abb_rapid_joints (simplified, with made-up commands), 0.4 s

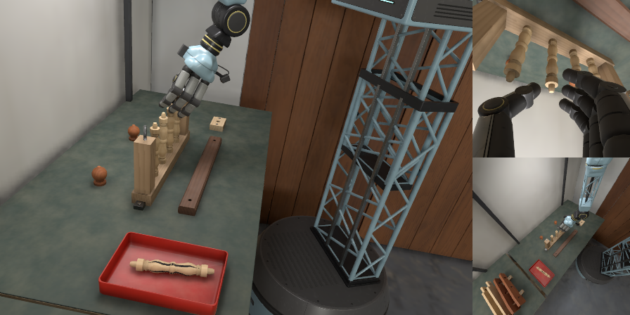R joints -5 59 -7 126 -10 -36 -80, 653 -8 191, 51 2 -86, -4 100 0, 36, tips 0 -30 176, 30 27 178, 0 29 178, -30 27 178. Torso joints 810. Camera 772 954 571, -28 -83 -49, -96 25 13
MoveAbsJ [-4.9,59.0,-6.9,126.2,-9.6,-36.2,-79.9], v10, fine, tool0;
g_MoveTo 35.9;
Set_thumb [0.0,-30.5,175.6];
Set_index [30.3,27.2,177.8];
Set_middle [0.0,28.7,178.0];
Set_ring [-30.3,26.8,178.1];
Set_torso [809.5];

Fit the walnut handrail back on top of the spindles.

MoveAbsJ [-1.1,50.6,-1.2,128.8,-3.5,-24.5,-67.6], v150, fine, tool0;
g_MoveTo 39.7;
Set_thumb [0.0,-33.1,175.6];
Set_index [30.3,30.6,177.8];
Set_middle [0.0,29.7,178.0];
Set_ring [-30.3,29.8,178.1];
